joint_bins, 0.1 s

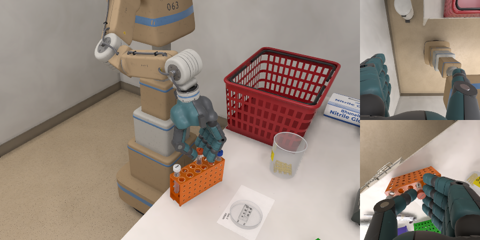R joints 29 54 69 55 -94 -63, 564 -565 1049, 18 7 -98, 56 82 16, 12, tips 0 -20 179, 43 17 183, 14 17 183, -14 17 183, -43 17 183. L joints 26 133 127 -41 87 -56, 281 336 1388, 0 0 -100, 0 -100 0, 156, tips 0 97 180, 43 -93 183, 14 -93 183, -14 -93 183, -43 -93 183. Torso joints 666. Camera 882 -1159 1617, -45 69 -57, 83 56 2

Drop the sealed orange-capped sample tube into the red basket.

130 132 131 131 123 131 0 128 128 128 128 128 128 128 128 128 128 128 128 128 128 128 128 128 128 128 128 128 255 128 128 128 128 128 128 128 128 128 128 128 128 128 128 128 128
